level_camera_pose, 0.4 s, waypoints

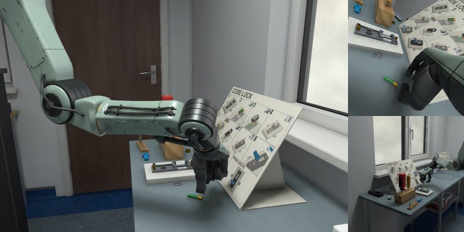R 84 359 647, 1 100 3, 41 -3 91, 9, tips 22 36 129, 24 77 131, 8 52 90, -14 48 80. Base. Camera 398, 0 24 97, 100 1 0
R521590412501600503541497591009t500500500i500500500m500500500r500500500 B500500500

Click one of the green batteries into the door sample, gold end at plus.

R519592412501600503542497591010m500501500
